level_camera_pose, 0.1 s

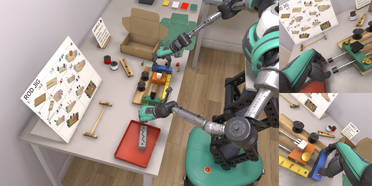R 140 1087 1187, 0 100 1, -97 0 26, 54, tips 15 12 125, 24 82 125, 7 81 125, -10 40 66, -22 39 60. L 52 1113 830, 7 97 25, 97 -1 -25, 15, tips 15 -26 124, 15 -68 125, 7 -44 75, -10 -40 66, -21 -39 59. Base. Camera 1157, 1 75 67, 100 -1 0
R535772547500600501403500526054t500500500i500500500m500500500r500500500l500500500 L513778458507597525597499475015t500500500i500500500m500500500r500500500l500500500 B500500500

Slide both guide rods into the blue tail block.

R535774547501600501403501525060t500496500i501501501m501505501l501499500 L513778458507597525597499475016
